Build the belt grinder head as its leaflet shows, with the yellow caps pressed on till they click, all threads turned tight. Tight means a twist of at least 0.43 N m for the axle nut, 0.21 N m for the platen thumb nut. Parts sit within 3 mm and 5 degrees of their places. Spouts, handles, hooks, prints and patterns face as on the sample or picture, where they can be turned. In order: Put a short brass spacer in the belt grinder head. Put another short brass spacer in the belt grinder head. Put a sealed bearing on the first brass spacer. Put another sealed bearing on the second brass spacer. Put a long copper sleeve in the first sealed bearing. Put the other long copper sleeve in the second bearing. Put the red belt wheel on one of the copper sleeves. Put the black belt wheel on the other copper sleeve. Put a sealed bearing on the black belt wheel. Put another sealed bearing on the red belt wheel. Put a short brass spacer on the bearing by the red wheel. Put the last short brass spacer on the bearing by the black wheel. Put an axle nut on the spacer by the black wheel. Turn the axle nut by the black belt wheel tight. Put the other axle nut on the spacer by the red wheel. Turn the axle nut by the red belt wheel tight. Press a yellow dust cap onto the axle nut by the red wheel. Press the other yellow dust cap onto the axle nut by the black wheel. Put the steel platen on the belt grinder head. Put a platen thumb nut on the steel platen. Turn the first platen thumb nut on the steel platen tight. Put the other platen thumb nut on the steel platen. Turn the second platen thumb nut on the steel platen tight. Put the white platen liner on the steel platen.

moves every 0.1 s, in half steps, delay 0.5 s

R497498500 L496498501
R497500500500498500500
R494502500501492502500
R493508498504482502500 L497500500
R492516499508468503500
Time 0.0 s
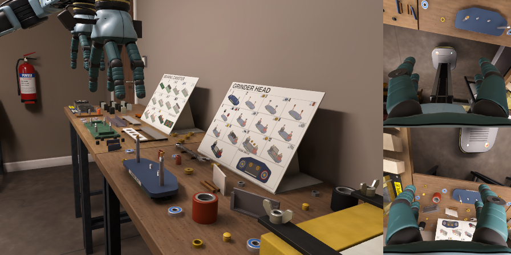C512 R466512390500600500440500580112t519434631i519566631m481566631r481434631e425469327 L427503468500600500560500420112t519566631i519434631m481434631r481566631e365462512

R490524504512452505500e502538487
R487532509515436505500e508552488
R483538520520418504500e513562491
R476540534523402502500e521570497
R471540552524386497500e531570508
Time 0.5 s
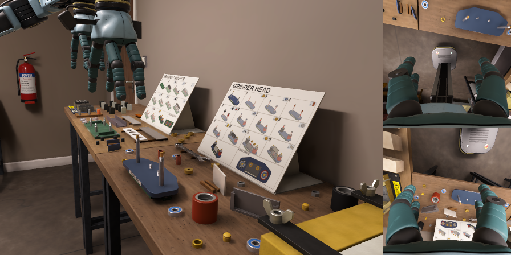C512 R465513390499600501436498577112t519434631i519566631m481566631r481434631e425472326 L427503468500600500560500420112t519566631i519434631m481434631r481566631e365462512

R466538567523372493500e541564520
R460534579522360489500
R456528586521354484500e554546543 Le500500497
R453520586520350480500e555532551
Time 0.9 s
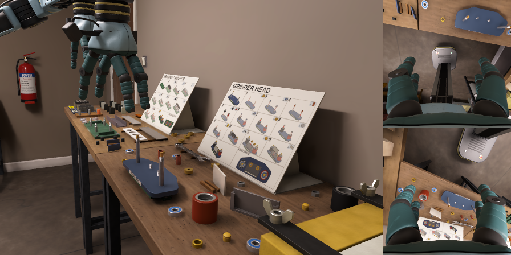C512 R464518392494599510412490547112t519434631i519566631m481566631r481434631e426480324 L427503468500600500560500420112t519566631i519434631m481434631r481566631e365462512

R452512582514348477500e554508556 Le502500499
R455508573509350474500e552492560 Le500502500
R460504561503360473500e544478557
R467502547499374474500e536468554
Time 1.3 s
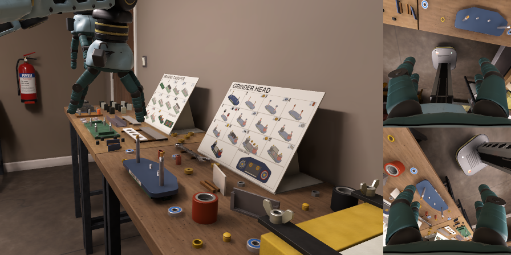C512 R458525403488598516403492476112t519434631i519566631m481566631r481434631e433491329 L427503468500600500560500420112t519566631i519434631m481434631r481566631e365462512

R474500534493390477500e528460545
R480498523492408478500e520462535
R488498513490426482500e515464532
R491498508492446488500e510476523
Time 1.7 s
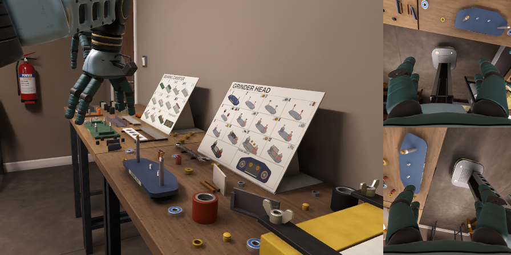C512 R451527416488598512454505411112t519434631i519566631m481566631r481434631e442491338 L427504468500600500560500420112t519566631i519434631m481434631r481566631e365462512

R493498504493468492500e506484513
R496498501497484497500e502492506
hold
hold
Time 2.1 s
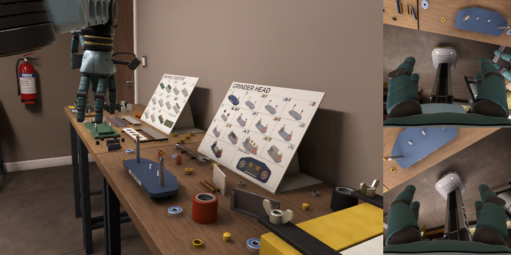C512 R448528421496600504514504401112t519434631i519566631m481566631r481434631e446485345 L427504468500600500560500420112t519566631i519434631m481434631r481566631e366462512

hold
hold
hold
R496498501
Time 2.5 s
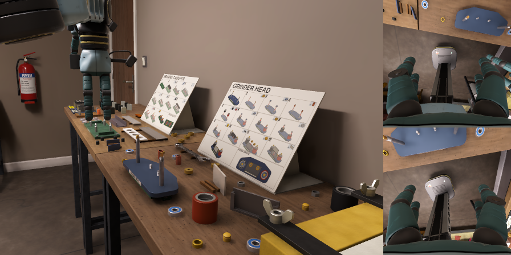C512 R447528422500600500533500406112t519434631i519566631m481566631r481434631e447483346 L427503468500600500560500420112t519566631i519434631m481434631r481566631e366462512

R493498501
hold
hold
hold
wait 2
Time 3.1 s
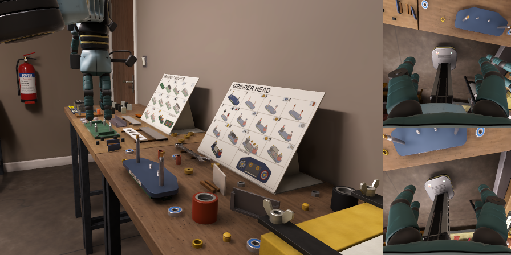C512 R447528422500600500533500406112t519434631i519566631m481566631r481434631e447483346 L427503468500600500560500420112t519566631i519434631m481434631r481566631e366462512

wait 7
R505504493t500502500i500498500m500498500r500502500 Lt500498500i500503500m500503500r500497500
R515514484500498500500t500512500i500488500m500488500r500512500 Lt500488500i500512500m500512500r500488500
R532528470500496500500 Lt500488500i500512500m500512500r500488500
R547540457500492500500t500511500i500489500m500489500r500511500 Lt500489500i500511500m500511500r500489500
R556550446499492498500t500511499i500490499m500490499r500510499 Lt500489500i500511500m500511500r500489500
R562556441500490497500t500511497i500489499m500489499r500511499 Lt500489500i500511500m500511500r500489500
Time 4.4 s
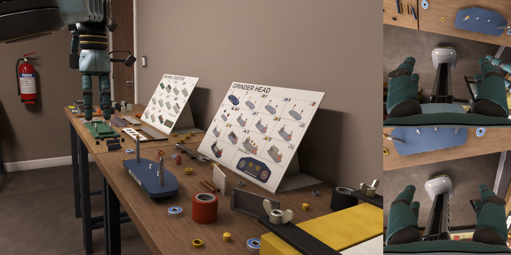C512 R447528422500600500533500406112t519434631i519565631m481565631r481435631e447483346 L427503468500600500560500420112t519566631i519434631m481434631r481566631e366462512

R565558438500490497500t500511493i500489495m500489495r500511495 Lt500489500i500511500m500511500r500489500
R567558437499490498500t500516485i500488488m500488488r500512488 Lt500489500i500511500m500511500r500489500
R567558437499490498500t500516483i500483482m500483482r500517482 Lt500489500i500511500m500511500r500489500
R568558435499490498500t500512486i500486484m500486484r500514484 Lt500489500i500511500m500511500r500489500
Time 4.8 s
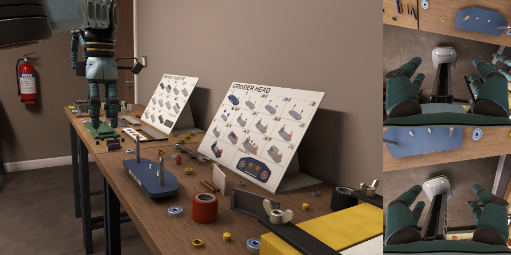C512 R454533416499600500537500407088t519449631i519552631m481552631r481448631e444487340 L427503468500600500560500420088t519552631i519448631m481448631r481552631e366462512

R568560435500490497500t500508491i500489488m500489488r500511488 Lt500488500i500511500m500511500r500489500
R568558438500490497500t500508496i500491493m500491493r500509493 Lt500489500i500512500m500512500r500488500
R568558438500490497500t500503498i500492496m500492496r500508496 Lt500494500i500511500m500511500r500489500
R567558437499490498500t500503499i500498498m500498498r500502498 Lt500496500i500506500m500506500r500494500
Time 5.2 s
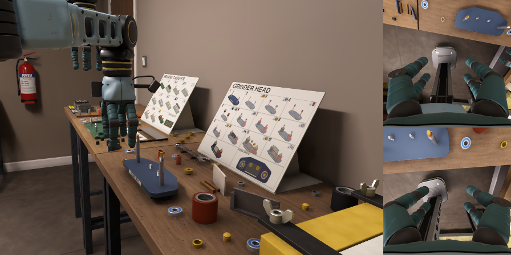C512 R465543406499600500542500409053t519468618i519537622m481537622r481463622e439491334 L427503468500600500560500420061t519538631i519460631m481460631r481540631e365462512

R568558435499490498500t500503500i500498499m500498499r500502499 Lt500496499i500505499m500505499r500495499
R568558438500490497500t500502499i500497498m500497498r500503498 Lt500498500i500502500m500502500r500498500
R568558438500490497500t500507496i500489494m500489494r500511494
R568558438500490497500t500503499i500495498m500495498r500505498
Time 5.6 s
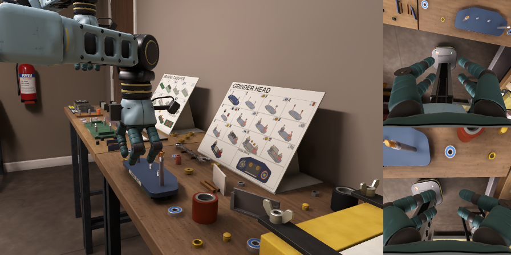C512 R477553395499600500547501412031t519477610i519524610m481524610r481476610e436493331 L427503468500600500560500420036t519525631i519473632m481473632r481527632e365462512

R565556441500490497500t500508496i500490494m500490494r500510494
R562552446500490497500t500498502i500503503m500503503r500497503
R551542455500492497500
R538530467
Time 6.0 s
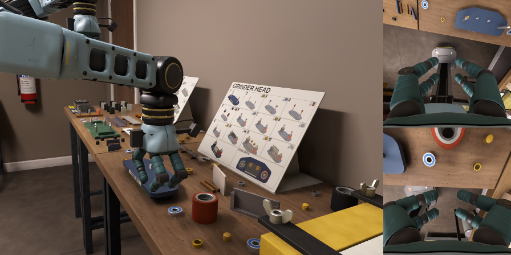C512 R489563385499600500552500415024t519480608i519520608m481520608r481480608e436494331 L427503468500600500560500420030t519523631i519477631m481477631r481523631e365462512

R521516482
R509506492
hold
hold
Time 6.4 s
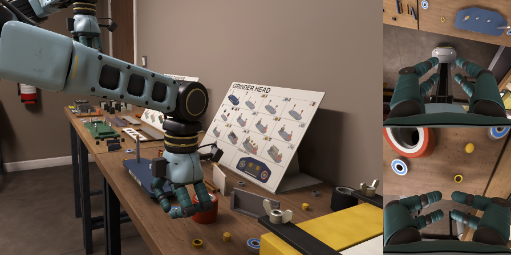C512 R499572375499600500556501417018t519483608i519516607m481516607r481484607e439495334 L427503468500600500560500420030t519523631i519477632m481477632r481523632e365462512

hold
hold
hold
L493498501
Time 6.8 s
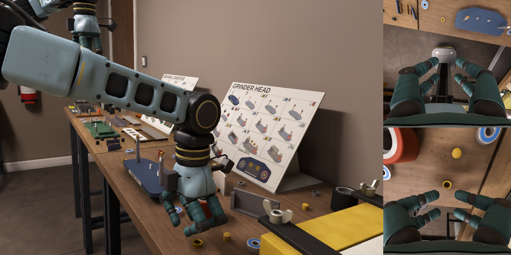C512 R502575373500600500557500418022t519481609i519519609m481519609r481481609e440495335 L427503468500600500560500420030t519523631i519477632m481477632r481523632e365462512

hold
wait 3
R497512500500498500500
R494526500
R494540500
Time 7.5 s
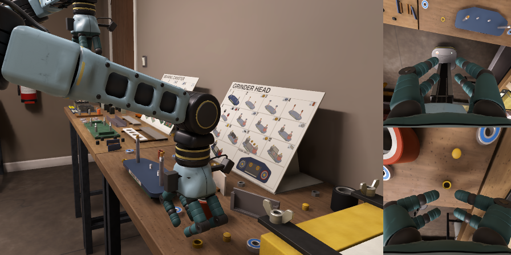C512 R502575373500600500557500418022t519481609i519519609m481519609r481481609e440495335 L427503468500600500560500420030t519523631i519477632m481477632r481523632e365462512

R494542500
R496536498
R497526500
R497514500
hold
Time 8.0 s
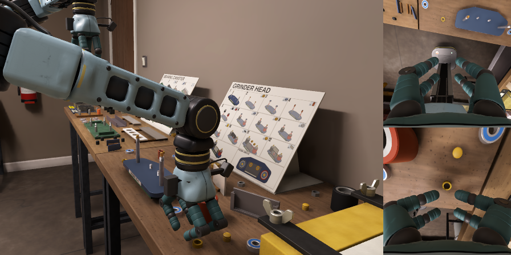C512 R502578373500600500558500418022t519481609i519519609m481519609r481481609e440496336 L427503468500600500560500420030t519523631i519477632m481477632r481523632e365462512

R497500500
hold
hold
Rt500505500i500495500m500495500r500505500
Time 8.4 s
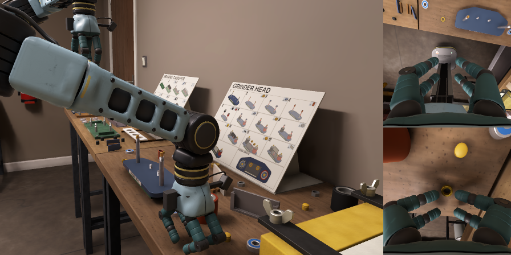C512 R502584373500600500558500418022t519481609i519519609m481519609r481481609e441497337 L427503468500600500560500420030t519523631i519477632m481477632r481523632e365462512

hold
Rt500505500i500495500m500495500r500505500
Rt500505500i500495500m500495500r500505500
Rt500505500i500495500m500495500r500505500
Rt500505500i500495500m500495500r500505500
Rt500499500i500501500m500495500r500505500
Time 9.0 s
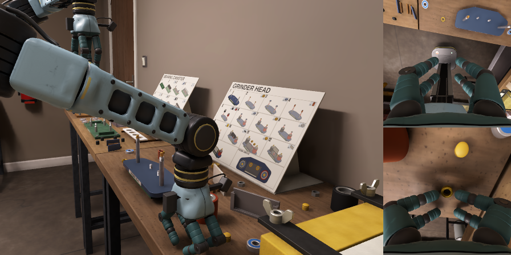C512 R502584373500600500558500418019t519483609i519518609m481518609r481482609e441497337 L427503468500600500560500420030t519523631i519477632m481477632r481523632e365462512

Rm500495500r500505500
Rm500495500r500505500
Rt500501499i500498499m500500499r500500499
Rt500503499i500496498m500498498r500502498
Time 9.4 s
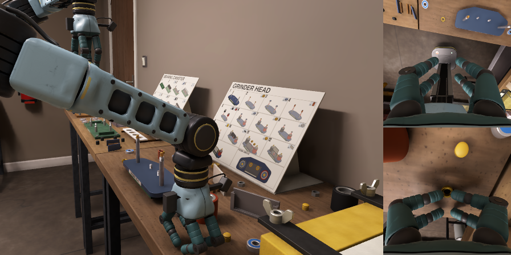C512 R502584373500600500558500418009t519488609i519513609m481512609r481488609e441497337 L427503468500600500560500420030t519523631i519477632m481477632r481523632e365462512

Rt500504499i500495498m500498497r500502497
hold
Rt500504498i500494497m500497498r500503498
R497496500i500493496m500496498r500504498
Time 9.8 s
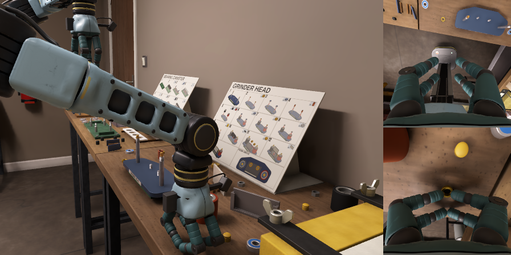C512 R502584373500600500558500418010t519487609i519513609m481507609r481493609e441497337 L427503468500600500560500420030t519523631i519477632m481477632r481523632e365462512

R497490500t500505497i500492495m500496497r500504497
R497480500
R496472501
R489454509
R481432521
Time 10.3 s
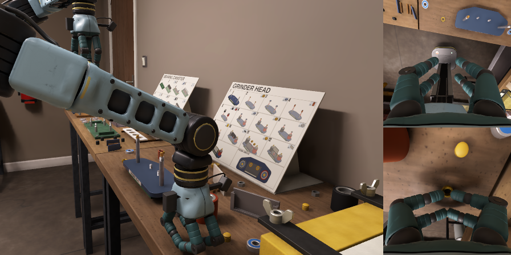C512 R502584373500600500558500418009t519488609i519513609m481506608r481494608e441497337 L427503468500600500560500420030t519523631i519477632m481477632r481523632e365462512

R469416540
R455408561
R441408575498500501500
R436408585
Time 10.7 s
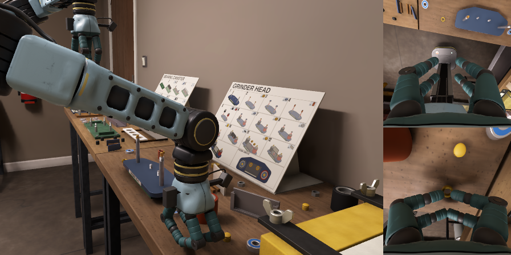C512 R502580373500600500558500418008t519488609i519513609m481506607r481494607e440496336 L427503468500600500560500420030t519523631i519477632m481477632r481523632e365462512

R433408587
R433408587
R430410587
R431410589
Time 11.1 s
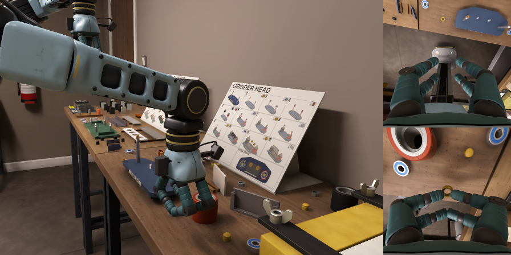C512 R496566381501600500558500418008t519488609i519513609m481506607r481494607e438494333 L427503468500600500560500420030t519523631i519477632m481477632r481523632e365462512

R431410589
R433410587e531476542
R438420578e530472543
R449434563
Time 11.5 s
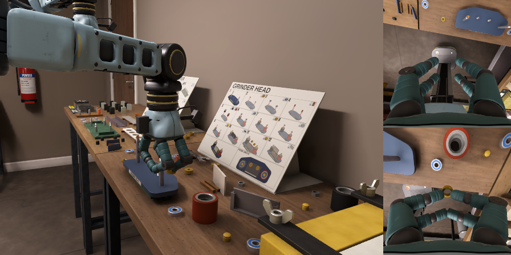C512 R485551395501600500558499418008t519488609i519513609m481506607r481494607e439493334 L427503468500600500560500420030t519523631i519477632m481477632r481523632e365462512

R463454543
R478474524
hold
hold
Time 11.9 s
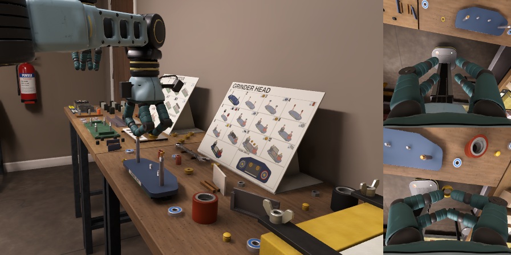C512 R475537409501600500558499418008t519488609i519513609m481506607r481494607e443489340 L427503468500600500560500420030t519523631i519477632m481477632r481523632e365462512

hold
hold
hold
B503495498
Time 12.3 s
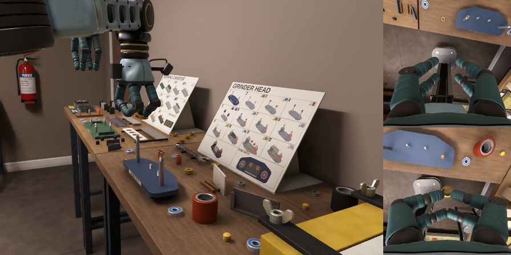C512 R471531414500600500558500418008t519488609i519513609m481506607r481494607e445487343 L427503468500600500560500420030t519523631i519477632m481477632r481523632e365462512

B509485494
B517473489
B523464485
B527456482
B530449480
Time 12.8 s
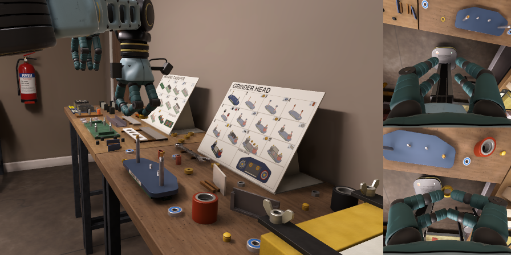C512 R471531414500600500558500418008t519488609i519513609m481506607r481494607e446487343 L427503468500600500560500420030t519523631i519477632m481477632r481523632e366462512

B533445479
B534444478
B533445478
B531448479
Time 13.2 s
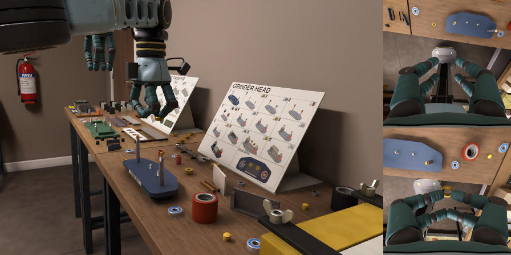C512 R487532403500600500554500416008t519488609i519513609m481506607r481494607e458487332 L445503458500600500556500417030t519523631i519477632m481477632r481523632e386462504

B529453481
B525460484
B519469487
B512480491
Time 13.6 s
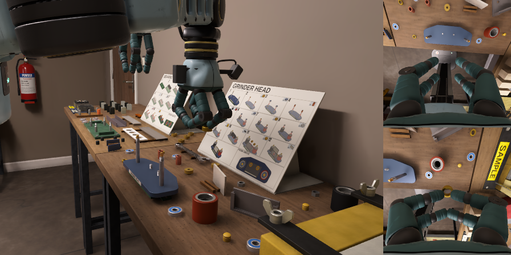C512 R511532382500600500549500413008t519488609i519513609m481506607r481494607e478487314 L473503440500600500551500414030t519523631i519477632m481477632r481523632e416462490

B506491496
hold
hold
hold
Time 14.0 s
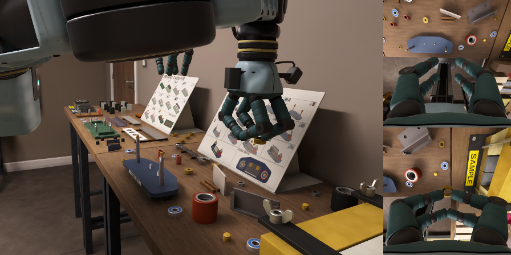C512 R528532365500600500544500410008t519488609i519513609m481506607r481494607e492487299 L494504425500600500547500412030t519523631i519477632m481477632r481523632e439462479

hold
hold
hold
hold
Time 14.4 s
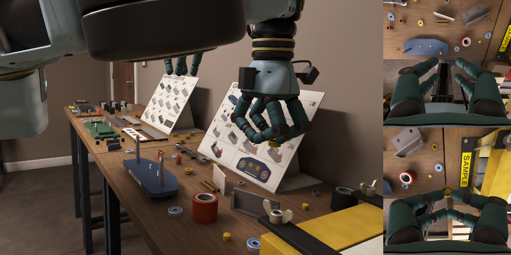C512 R529531364500600500544500410008t519488609i519513609m481506607r481494607e494487297 L495503424500600500546500411030t519523631i519477632m481477632r481523632e441462478

hold
R483502517 L489508518
R469510535 L484520533
R447518562 L473540560
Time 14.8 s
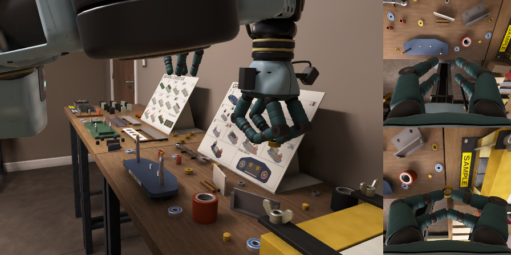C512 R530532363500600500544500410008t519488609i519513609m481506607r481494607e493487297 L496503423500600500546500411030t519523631i519477632m481477632r481523632e442462477

R429524586 L464552584
R415526603500498500500 L456562602
R407528610 L453566607
R407530610e547494581 L451568606
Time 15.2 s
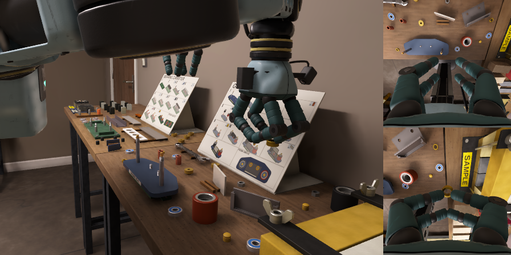C512 R528532365500600500544500410008t519488609i519513609m481506607r481494607e494487298 L494504425500600500546500411030t519523631i519477632m481477632r481523632e441463479

R406532608e546494593 L451570606
R407532607503498500500e542496604 L453568604500500500500
R407530610e539500615 L453566602
R409530611e531498624 L460554585
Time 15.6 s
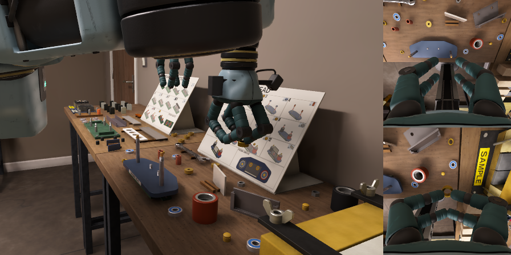C512 R516536380500600499544499410008t519488609i519513609m481506607r481494607e500487306 L489514440500600500546500411030t519523631i519477632m481477632r481523632e433468493

R407530610501498502500e523502631 L469542564
R409532608 L480524538
R412530603
R426526588 L495504504
